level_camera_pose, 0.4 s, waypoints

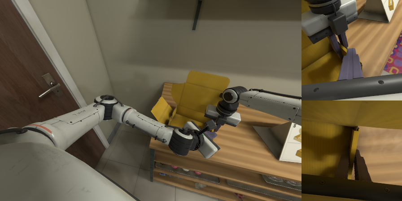R 326 499 311, 0 100 0, 89 0 -47, 13. L 289 428 252, 77 51 38, 45 0 -89, 0. Base. Head 28 41. Camera 1343, 0 65 76, 100 0 0
R581625328500600500589500453013 L572607313577551538545500411000 B500500500 E500500

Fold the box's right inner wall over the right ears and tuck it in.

R582625328500600500589500453013 L571613313574556538546500411000
